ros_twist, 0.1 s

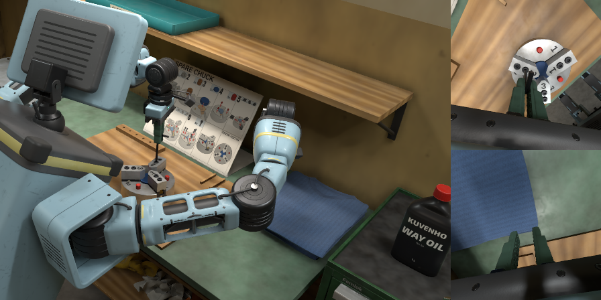R 600 -321 161, 0 -1 -100, -100 0 0, 22. L 479 1 193, 0 0 -100, -89 -45 0, 6. Base. Camera -377 -901 893, 69 52 -50, 65 -75 11

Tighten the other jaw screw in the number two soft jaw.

right_twist: {linear: {x: 0.000, y: 0.000, z: 0.000}, angular: {x: 0.00, y: 0.00, z: 0.00}}
right_gripper: {position: 0.022}
left_twist: {linear: {x: 0.009, y: 0.013, z: -0.007}, angular: {x: 0.03, y: 0.03, z: 2.22}}
left_gripper: {position: 0.000}
cmd_vel: {linear: {x: 0.000, y: 0.000}, angular: {z: 0.00}}
